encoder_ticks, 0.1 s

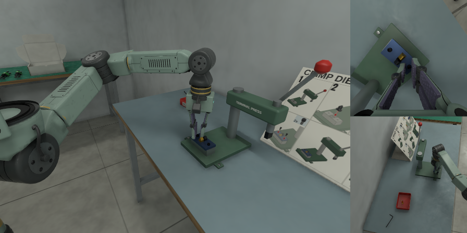R joints -33 108 81 103 70 94 83, 674 -174 66, 0 0 -100, -42 91 0, 14. Torso joints 536. Base. Camera 211 -467 416, 67 58 -47, 65 -76 -1
1672,3278,2969,3215,2847,3122,2993,14,536,0,0,2048

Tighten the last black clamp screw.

1667,3302,2987,3216,2829,3100,2696,7,536,0,0,2048
